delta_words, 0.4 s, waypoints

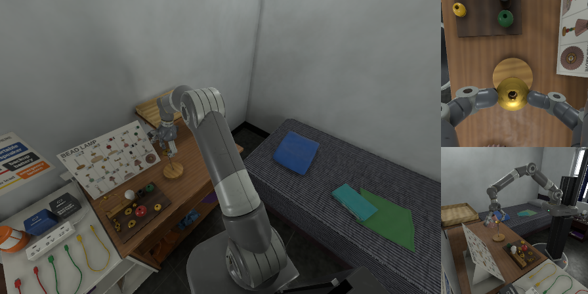R -305 690 617, -21 96 -19, -67 0 74, 37, tips 0 -34 158, 30 111 168, 0 27 161, -30 111 168. Base. Camera 1649, 0 73 69, 100 0 0

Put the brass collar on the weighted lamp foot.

R left 1 down 34 near 1 tipaway 2 tipright 3 close 15t500503499i500494503m500494497r500495503 B500500500
